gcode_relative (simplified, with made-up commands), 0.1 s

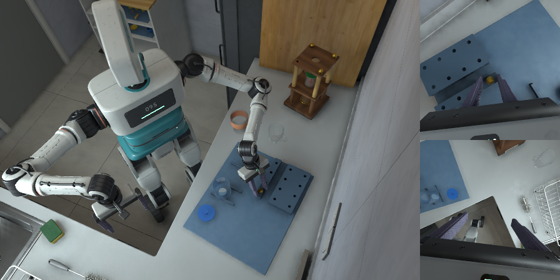R 429 -272 1095, 0 0 -100, 0 -100 0, 128. L 518 245 812, 34 2 -94, 5 -100 0, 42. Base. Camera 981 -167 2198, -49 23 -84, 55 83 -10

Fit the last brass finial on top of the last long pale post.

T2 G91 G1 X0.0 Y0.0 Z0.0 A0.0 B0.0 C0.0 S1.5
